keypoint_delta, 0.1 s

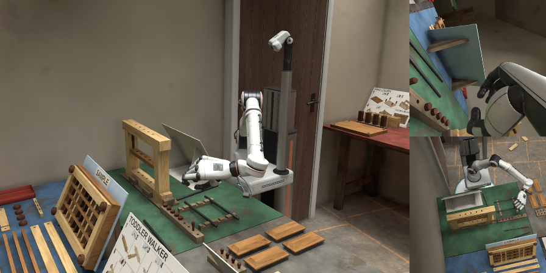R -61 656 1466, -62 63 47, -78 -48 -39, 13, tips 24 43 155, 25 91 156, 9 62 105, -14 57 93, -30 56 84. Base. Camera 1595, 0 29 96, 100 0 0

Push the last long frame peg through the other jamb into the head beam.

R504517465498493504505503501i500500500m500500500r500500499l500500500 B500500500
